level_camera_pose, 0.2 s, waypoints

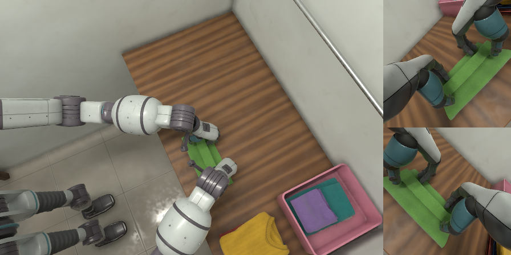R 105 1106 178, -15 98 -12, 75 20 63, 48, tips 22 22 154, 30 92 155, 6 89 154. L 38 1105 324, -20 98 -2, -97 -20 -13, 54, tips 21 -20 153, 30 -94 155, 6 -95 154. Base. Camera 1148, 0 94 33, 100 0 0
R526776294485598488575520563048t500500500i500500500m500500500 L510776331480598498403480487054t500500500i500500500m500500500 B500500500

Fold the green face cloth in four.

R526776295487599490576516563057t500496500i499504499m500508500 L510777331483599498402483487057t500501500i500497500m500498500
